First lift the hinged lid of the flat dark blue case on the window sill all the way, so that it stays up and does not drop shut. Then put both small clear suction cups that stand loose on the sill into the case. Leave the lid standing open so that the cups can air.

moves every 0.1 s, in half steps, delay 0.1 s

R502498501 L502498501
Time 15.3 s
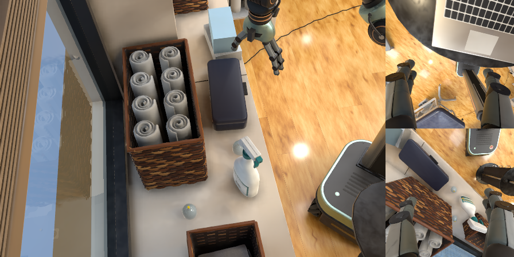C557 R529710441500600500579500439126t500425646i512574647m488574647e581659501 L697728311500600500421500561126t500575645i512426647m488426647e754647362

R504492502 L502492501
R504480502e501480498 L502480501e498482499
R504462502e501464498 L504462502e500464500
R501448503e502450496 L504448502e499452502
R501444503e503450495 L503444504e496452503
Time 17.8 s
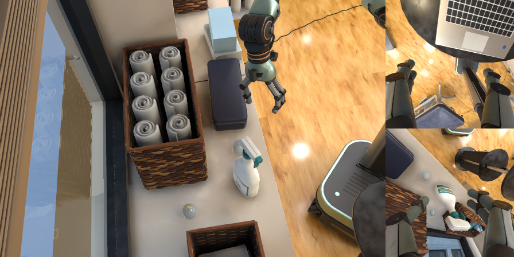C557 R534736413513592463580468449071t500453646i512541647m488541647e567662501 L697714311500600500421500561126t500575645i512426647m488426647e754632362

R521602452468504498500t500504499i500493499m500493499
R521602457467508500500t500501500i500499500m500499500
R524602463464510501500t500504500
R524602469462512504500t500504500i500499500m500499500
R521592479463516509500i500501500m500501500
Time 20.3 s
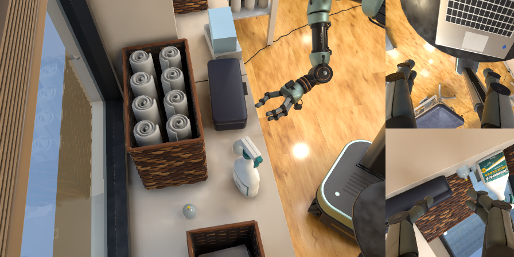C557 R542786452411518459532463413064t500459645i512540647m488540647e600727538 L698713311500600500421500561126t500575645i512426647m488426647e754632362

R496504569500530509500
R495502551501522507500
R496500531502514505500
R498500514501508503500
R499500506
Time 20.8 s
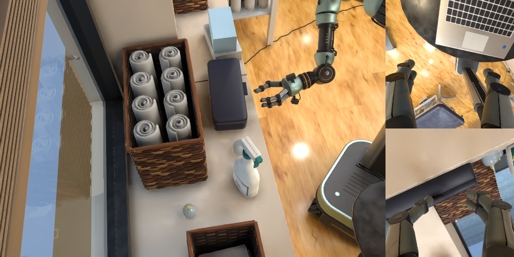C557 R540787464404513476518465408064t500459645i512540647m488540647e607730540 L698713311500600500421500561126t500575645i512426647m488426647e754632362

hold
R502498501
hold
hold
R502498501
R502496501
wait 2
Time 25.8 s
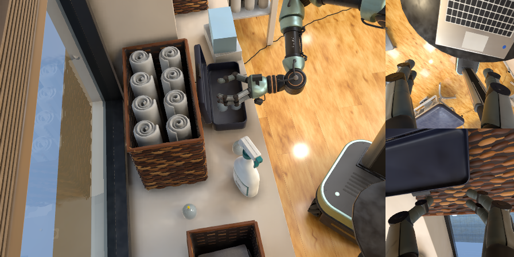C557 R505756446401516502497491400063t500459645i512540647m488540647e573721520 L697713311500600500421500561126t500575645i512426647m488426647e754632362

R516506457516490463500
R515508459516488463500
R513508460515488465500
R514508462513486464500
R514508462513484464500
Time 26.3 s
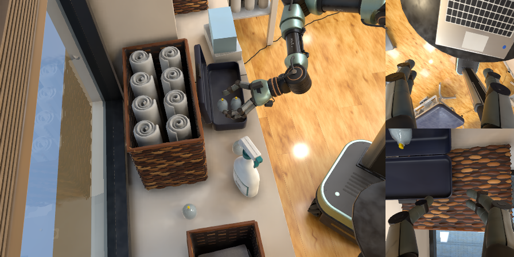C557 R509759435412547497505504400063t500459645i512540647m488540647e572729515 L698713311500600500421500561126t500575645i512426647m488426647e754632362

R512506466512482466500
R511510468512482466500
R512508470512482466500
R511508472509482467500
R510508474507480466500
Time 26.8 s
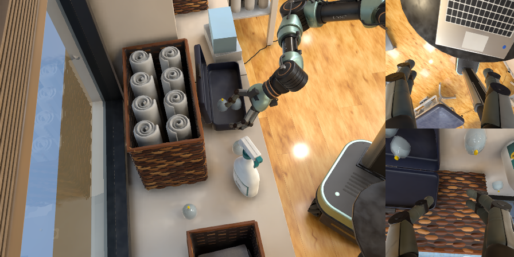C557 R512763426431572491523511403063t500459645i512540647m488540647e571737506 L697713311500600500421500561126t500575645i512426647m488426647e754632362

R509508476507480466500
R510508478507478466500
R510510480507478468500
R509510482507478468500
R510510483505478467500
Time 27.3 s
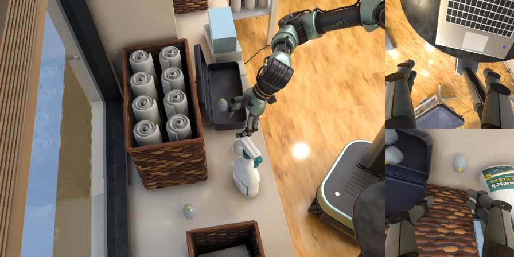C557 R515766420457589486543507410063t500459645i512540647m488540647e569742495 L697713311500600500421500561126t500575645i512426647m488426647e754632362

R510512485505478467500
R507516490506480469500
R509524491505482471500
R510532494505486476500
R506532496507492486500
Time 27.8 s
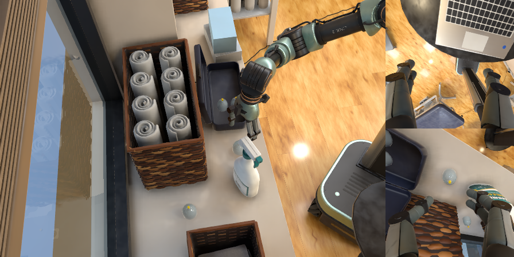C557 R518771416486598485559496420063t500459645i512540647m488540647e568746484 L697713311500600500421500561126t500575645i512426647m488426647e754632362

R504528500506498492500
R501514503
hold
R501498503
hold
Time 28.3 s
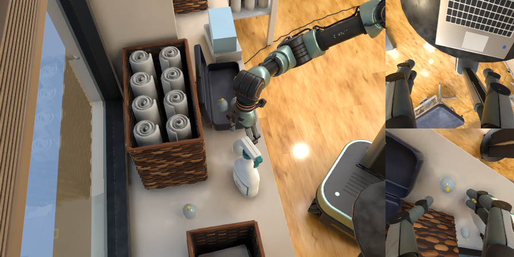C557 R518776416492599488561495421063t500459645i512540647m488540647e569748481 L698713311500600500421500561126t500575645i512426647m488426647e754632362

R502500501502500501500
R501506503
R498518504504500500500
R497538505509500495500
R496554503510500494500
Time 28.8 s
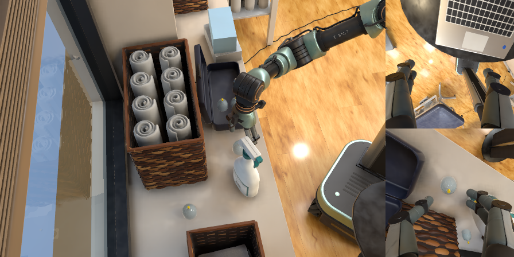C557 R517780417493599492561498421063t500459645i512540647m488540647e570750478 L698713311500600500421500561126t500575645i512426647m488426647e754632362

R499562502512500493500
R499556502512500493500
R502542501
R502528501504500495500
hold
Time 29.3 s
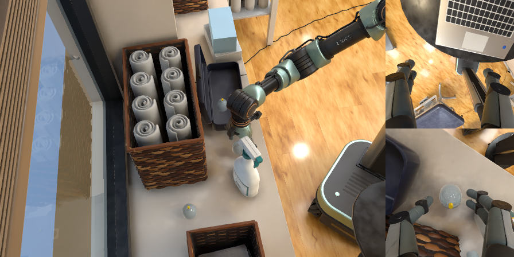C557 R517793417499600500561500421063t500459645i512540647m488540647e573754471 L697713310500600500421500561126t500575645i512426647m488426647e754632362

R502502501
hold
Rt500508500i500492500m500492500
Rt500512500i500488500m500488500
Rt500512500i500488500m500488500
Rt500512500i500488500m500488500
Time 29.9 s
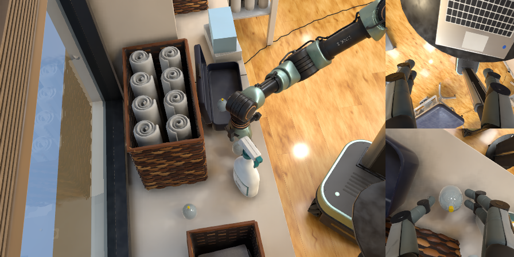C557 R517794417500600500561500421047t500468646i512532647m488532647e573754471 L698713311500600500421500561126t500575645i512426647m488426647e754632362

Rt500511500i500488500m500488500
Rt500502499i500498499m500498499
Rt500506497i500496498m500496498
Rt500511496i500493497m500493497
Rm500493498
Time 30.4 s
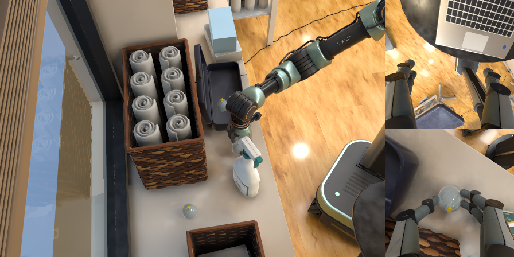C557 R517794417500600500561500421037t500473645i512527646m488527646e573754471 L697713311500600500421500561126t500575645i512426647m488426647e754632362

Rt500512497i500491498m500492498
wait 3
R502488501498502504500
R502474501496502505500
R499454511493496505500
R496438527493488505500
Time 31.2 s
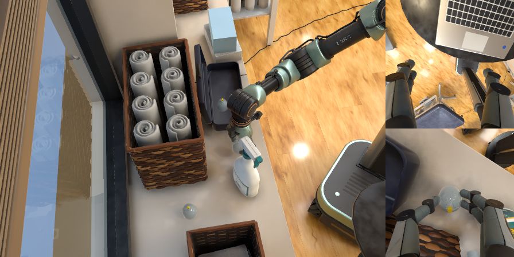C557 R517789417497600498561500421037t500473645i512527646m488527646e572753474 L697713310500600500421500561126t500575645i512426647m488426647e754632362

R491434551494476504500
R486442571497466501500
R483454583501462498500
R483464583504462497500
R483472581505462498500
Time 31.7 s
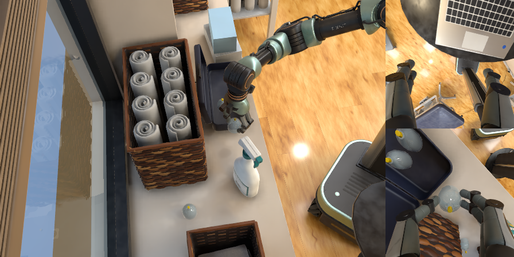C557 R513776434497600495580500440037t500473645i512527646m488527646e566738494 L697713311500600500421500561126t500575645i512426647m488426647e754632362

R486480575508464497500
R489496565508470497500
R492512549505476498500
R498522528
R502522510501496498500
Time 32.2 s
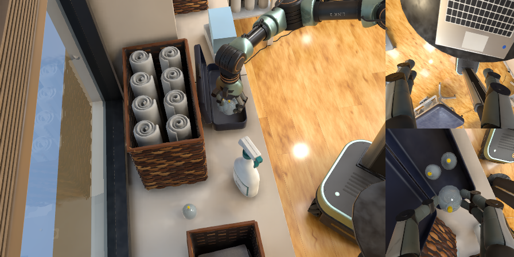C557 R510777448499600500592501461037t500473645i512527646m488527646e565727506 L697713311500600500421500561126t500575645i512426647m488426647e754632362

R504514502
R503504499
hold
hold
hold
hold
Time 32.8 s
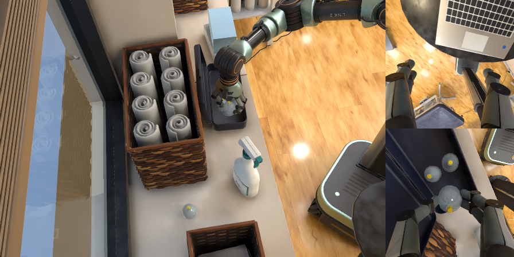C557 R510779448500600500592500461037t500473645i512527646m488527646e565728505 L697713311500600500421500561126t500575645i512426647m488426647e754632362

hold
R504496502
hold
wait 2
R501506503
R499516502
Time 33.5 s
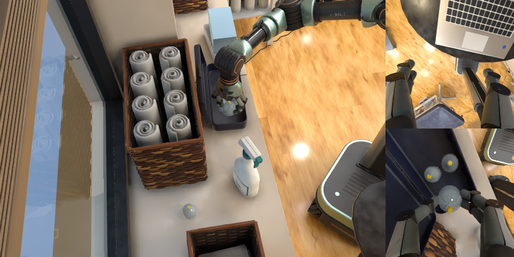C557 R510779448500600500592500461037t500473645i512527646m488527646e565728505 L697713311500600500421500561126t500575645i512426647m488426647e754632362

R499534502499500502500
R498546499
R499548502
R502540501
R504528502
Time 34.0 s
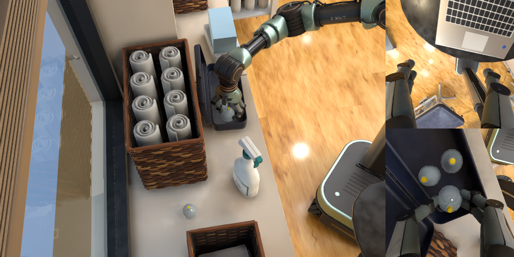C557 R509790448500600500592500461037t500473645i512527646m488527646e568735503 L697713311500600500421500561126t500575645i512426647m488426647e754632362

R504520502t500508498i500494499m500494499
R504510502500498500500t500503500i500498500m500498500
Rt500499500i500501500m500501500
Rt500498500i500502500m500502500
Rt500497500i500503500m500503500
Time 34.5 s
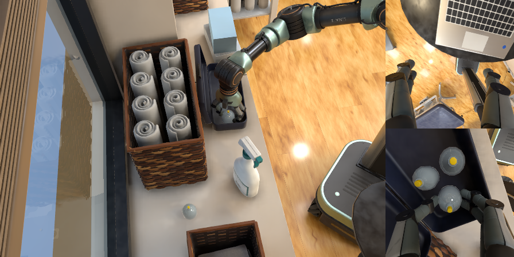C557 R510793448500600500592500462041t500471646i512529647m488529647e568736503 L697713311500600500421500561126t500575645i512426647m488426647e754632362

Rt500496500i500504500m500504500
Rt500493500i500507500m500507500
hold
R502496501
Rt500498500
hold
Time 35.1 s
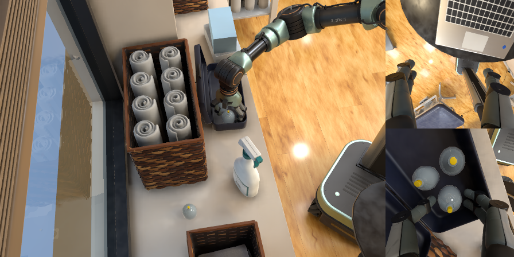C557 R510793448500600500592500462054t500464646i512535647m488535647e568736503 L697713311500600500421500561126t500575645i512426647m488426647e754632362

hold
R502486501
R502472501
R502448501
R503428499t500496500i500504500m500504500
R504410482492492498500
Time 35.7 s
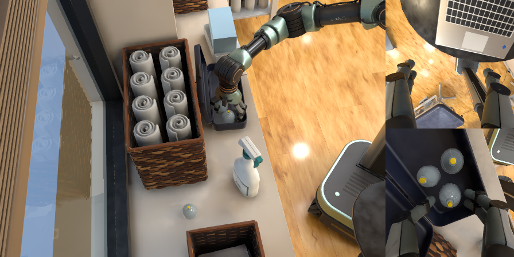C557 R509786448499600500592500462056t500463646i512536647m488536647e566731504 L697713311500600500421500561126t500575645i512426647m488426647e754632362

R510408460484484497500m500504500
R511412445478476496500
R512420439474472494500t500499500
R507430439471470495500
R504436440471472495500
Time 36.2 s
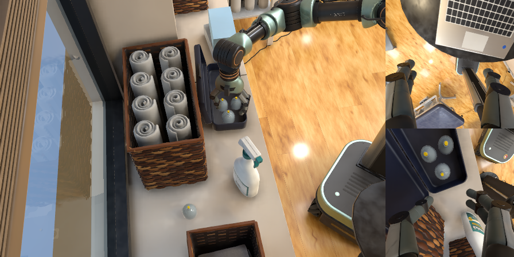C557 R511764436504599484597492479063t500459646i512539647m488540647e562727500 L697713311500600500421500561126t500575645i512426647m488426647e754632362

R504440442470472497500
R503442444470474497500
R503442444470474499500
R502446445470474499500
R502446445470472499500
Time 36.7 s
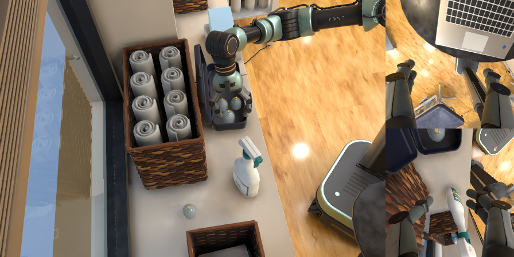C557 R511750421514591461599488506063t500459646i512539647m488540647e559729489 L697713311500600500421500561126t500575645i512426647m488426647e754632362

R503448448470474499500
R504446446470474499500
R504446446470474499500
R506446445469474501500
R507450448469476501500
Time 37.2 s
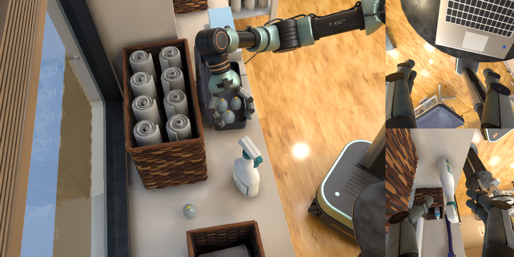C557 R512736406527578443594491532063t500459646i512539647m488540647e556728475 L697713311500600500421500561126t500575645i512426647m488426647e754632362

R506454454473478500500
R506460461478482500500
R505470471482486500500
R506480483489492499500
R505490494496496500500
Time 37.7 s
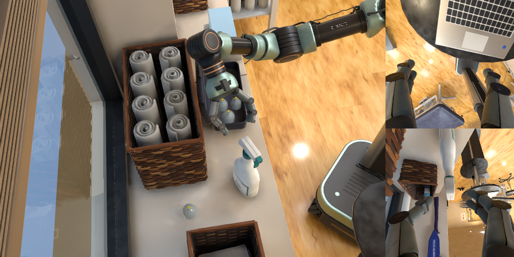C557 R513726396537565434587499549063t500459646i512539647m488540647e555724465 L697713311500600500421500561126t500575645i512426647m488426647e754632362

R502494501
hold
hold
R506506496
R511514487
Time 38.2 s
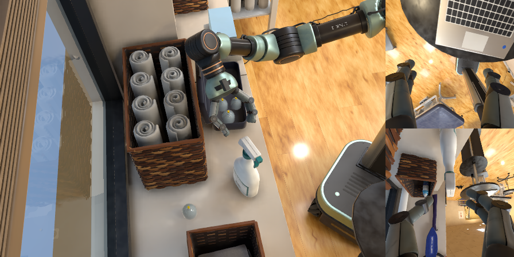C557 R513725395538565434587500549063t500459646i512539647m488540647e555724465 L697713311500600500421500561126t500575645i512426647m488426647e754632362

R518526476
R524536465t500504500i500496500m500496500
R526540459498500499500i500497500m500497500
R524532465t500513498i500490499m500490499
R519524474t500503500i500497500m500497500
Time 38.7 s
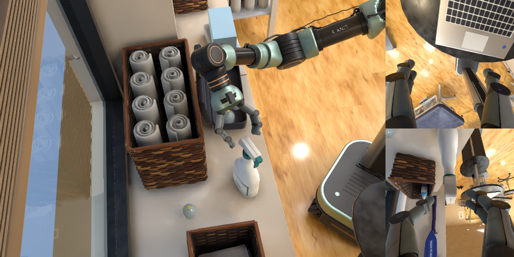C557 R518734387538564433587500549057t500462646i512537647m488537647e558731463 L697713311500600500421500561126t500575645i512426647m488426647e754632362

R512516484t500512498i500490499m500490499
R508506493t500496500i500502500m500502500
Rt500495500
Rt500493501
Rt500504501i500496500m500495500
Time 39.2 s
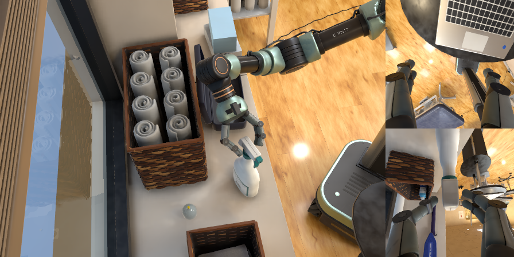C557 R520737384538564433587500549051t500466645i512533646m488534646e559733462 L697713311500600500421500561126t500575645i512426647m488426647e754632362

Rt500511500i500488500m500488500
R502498501t500512500
Rt500512500i500488500m500489500
Rt500512500i500489500m500489500
Rt500505500i500496500m500495500
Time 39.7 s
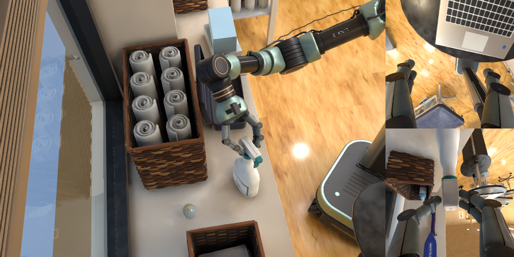C557 R520737384538564433587500549025t500479645i512521646m488521646e559733462 L697713311500600500421500561126t500575645i512426647m488426647e754632362

Rt500505498i500496499m500497499
Rt500514493i500489495m500490496
Rt500524487i500481491m500482492
Ri500481492m500482492
Rt500525488i500479492m500480492
Rt500524488
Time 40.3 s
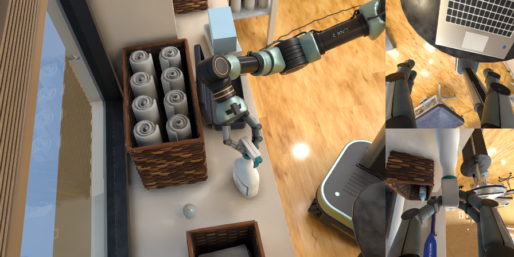C557 R520737384538564433587500549018t500483644i512518646m488518646e559733462 L697713311500600500421500561126t500575645i512426647m488426647e754632362

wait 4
R500496504
hold
hold
hold
R504490502
R504482500
R507470490
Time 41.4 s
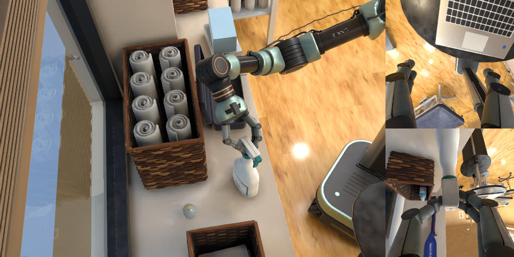C557 R520737384538564433587499549018t500483644i512518646m488518646e559732461 L697713311500600500421500561126t500575645i512426647m488426647e754632362

R509464476
R517468455
R526480432
R532488420
R534492419
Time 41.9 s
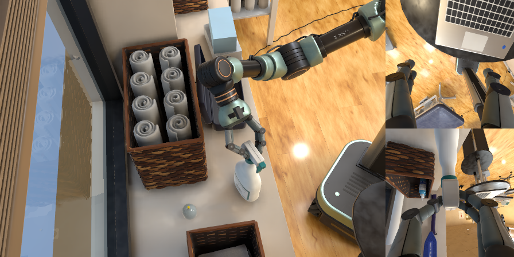C557 R523732373538564433587500549018t500483644i512518646m488518646e560731450 L697713311500600500421500561126t500575645i512426647m488426647e754632362

R536490424
R536492435
R532498447t500524489i500478491
R525508461501500503500
R514514480
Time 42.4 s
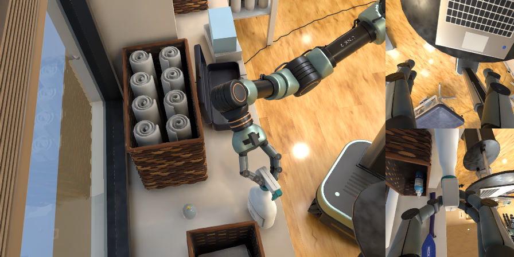C557 R530733355538564433587500549018t500483644i512518646m488518646e565731437 L697713310500600500421500561126t500575645i512426647m488426647e755632362

R507514495
R503510504
R503508504t500519492i500484494m500485495
R503502504t500506497i500494498m500495498
Rt500499500i500501500m500501500
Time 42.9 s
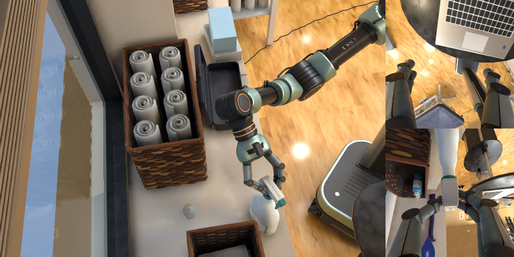C557 R531737353537565434587500549018t500483645i512518646m488518646e566733437 L697713311500600500421500561126t500575645i512426647m488426647e755632362

Rt500498500i500502500m500502500
Rt500498500i500503500m500503500
Rt500497500i500504500m500504500
Rt500487500i500512500m500512500
Rt500476499i500519500m500519500
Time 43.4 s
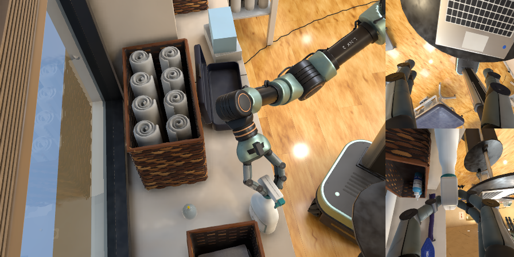C557 R532737353537565434587500549027t500478645i512522647m488522646e566733437 L698713311500600500421500561126t500575645i512426647m488426647e754632362

Rt500481500
Rt500491500m500510500
hold
hold
hold
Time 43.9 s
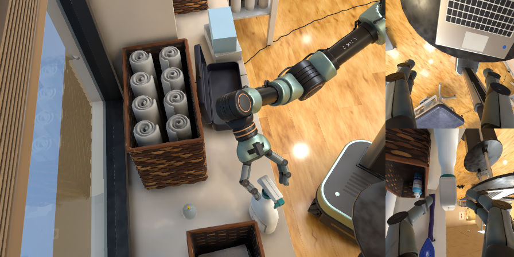C557 R532737353537565434587500549064t500458645i512540647m488540646e566733437 L698713311500600500421500561126t500575645i512426647m488426647e754632362

hold
R497490510
R493478519
R485460535
R476446546
R462444551502510501500
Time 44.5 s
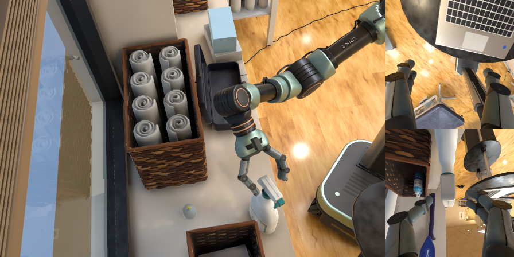C557 R529732357537565434587500549064t500458645i512540647m488540646e563729440 L698713310500600500421500561126t500575645i512426647m488426647e754632362

R449452546504522500500
R444470533506532501500
R447488519509536500500
R451500510508538502500
R452506503508540502500
